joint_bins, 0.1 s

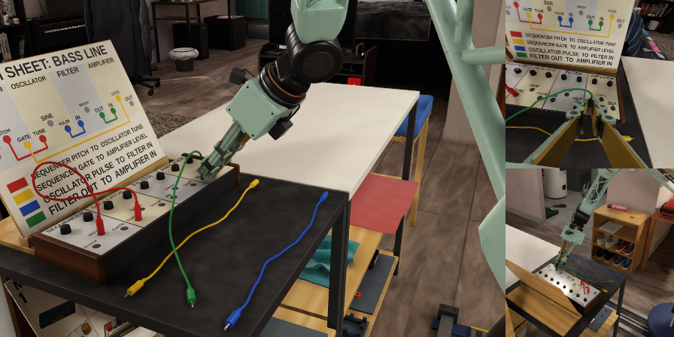R joints -28 51 102 -94 -34 44, 734 594 899, 4 65 -76, 100 -6 0, 11. Torso joints 155. Camera -61 94 1298, 82 42 -40, 45 -90 -2

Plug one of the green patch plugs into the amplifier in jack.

129 128 128 127 126 129 37 128
